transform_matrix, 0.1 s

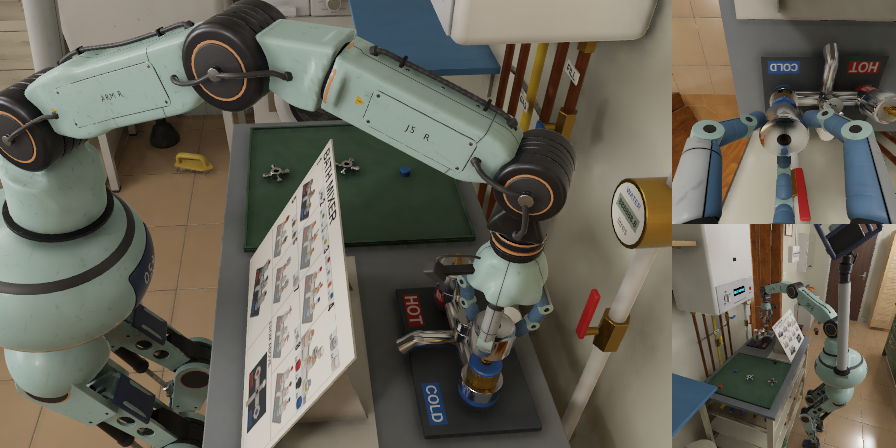R 582 -298 180, -1 0 -100, 48 88 0, 50, tips 0 -32 146, 28 16 146, -30 17 146. Base. Camera 349 -807 827, 4 75 -66, 100 -6 0
matrix: -0.875 0.484 -0.010 0.582 0.484 0.875 0.005 -0.298 0.011 -0.001 -1.000 0.180; gripper: 0.050; thumb: 0.000 -0.032 0.146; index: 0.028 0.016 0.146; middle: -0.030 0.017 0.146
base: 0.000 0.000 0.000

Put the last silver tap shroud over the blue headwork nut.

matrix: -0.875 0.484 -0.007 0.582 0.484 0.875 0.001 -0.298 0.006 -0.002 -1.000 0.181; gripper: 0.035; thumb: 0.000 -0.019 0.142; index: 0.013 0.008 0.140; middle: -0.013 0.008 0.140
